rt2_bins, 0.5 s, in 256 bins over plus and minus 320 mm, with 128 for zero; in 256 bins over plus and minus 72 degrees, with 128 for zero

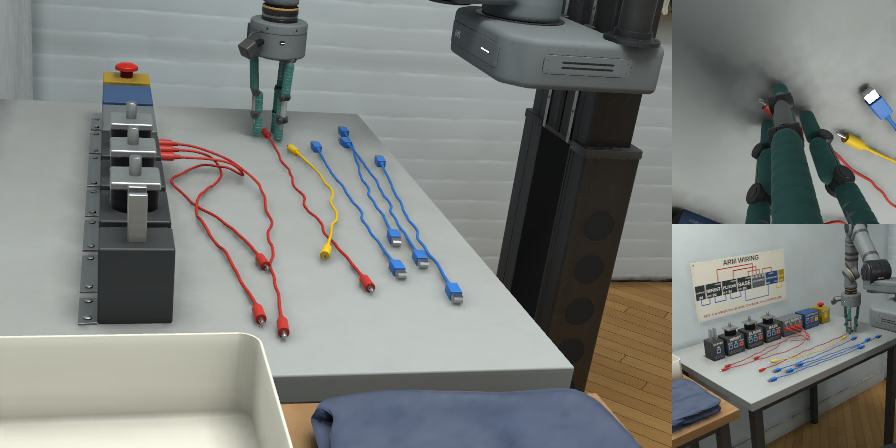R 462 -99 17, 0 -1 -100, -100 3 0, 32. Base. Camera 756 1503 495, -24 -90 -37, -97 22 10

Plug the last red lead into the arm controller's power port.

0 129 128 127 128 128 128 191 128 128 128
